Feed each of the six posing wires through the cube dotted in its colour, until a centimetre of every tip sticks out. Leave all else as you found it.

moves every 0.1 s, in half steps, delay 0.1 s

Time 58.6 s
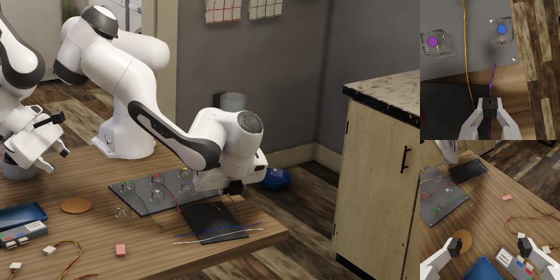C523 R416687647575564485480500402080e315579694 L519724685482590540590499543000e425625696

L460504483498466500500e492490506
L462508487498468500500e492494504
L466512492500472502500
L474514494500480502500
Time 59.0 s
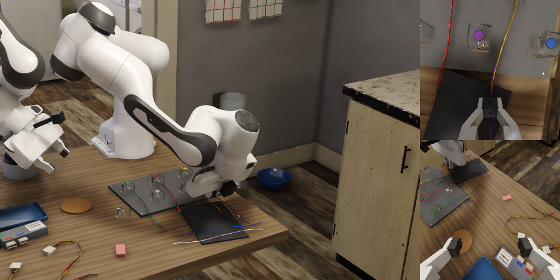C523 R416687647575564485480500402080e315579694 L510725681472590533575499566000e423623698

L484512498498488500500
L490510498498492500500
L496506500
hold
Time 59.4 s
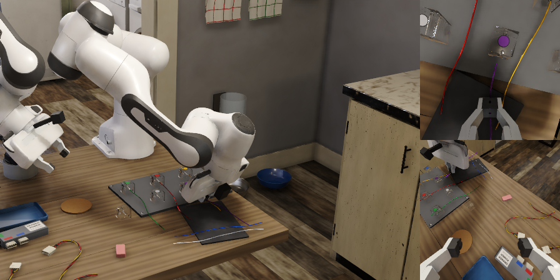C523 R416687647575564485480500402080e315579694 L506727680468590529567500574000e422623698

hold
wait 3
L498500502
L498498504502500502500
L498498506504500504500
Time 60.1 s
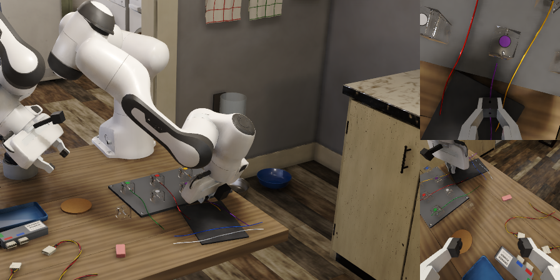C523 R416687647575564485480500402080e315579694 L506728681468590529567500575000e422623698

L498498508504500504500
L494498508504500504500
L494498508
L494500508
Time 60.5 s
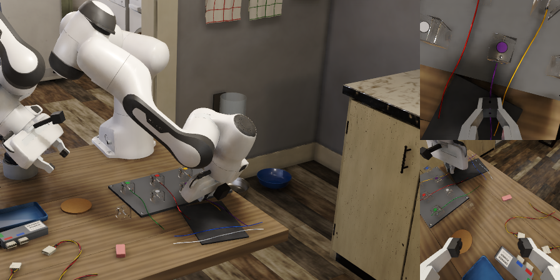C523 R416687647575564485480500402080e315579694 L505727682465588531567500575000e423622698

L494500510
L494500508
L496500508
L494500510e492504502
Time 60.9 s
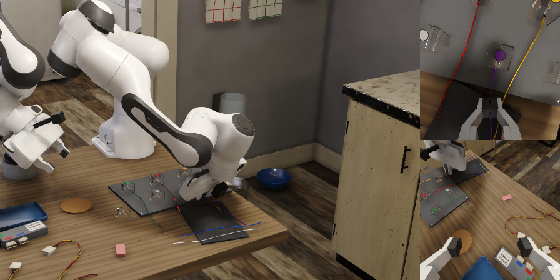C523 R416687647575564485480500402080e315579694 L504727684465588531567500575000e422622699

L494500510
L494500508
L496500508
L494500508
